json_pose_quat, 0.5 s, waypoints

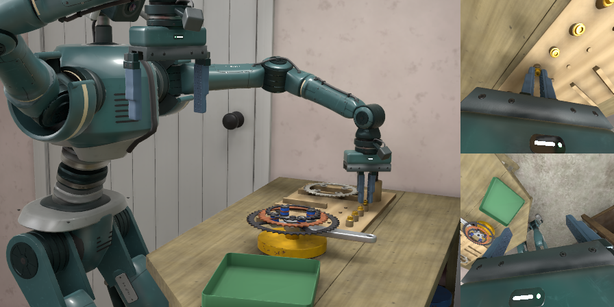R 436 -400 1206, 0 1 -100, -39 -92 0, 110. L 558 369 897, 1 0 -100, -88 -48 0, 12. Base. Camera 945 -1261 1339, -42 89 -20, 90 43 1
{"right": {"position": [0.436, -0.400, 1.206], "rotation": [0.003, -0.980, 0.197, 0.003], "gripper": 0.110}, "left": {"position": [0.558, 0.369, 0.897], "rotation": [0.001, -0.860, 0.510, -0.003], "gripper": 0.012}, "base": [0.000, 0.000, 0.000]}

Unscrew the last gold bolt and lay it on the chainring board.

{"left": {"position": [0.558, 0.369, 0.894], "gripper": 0.022}}
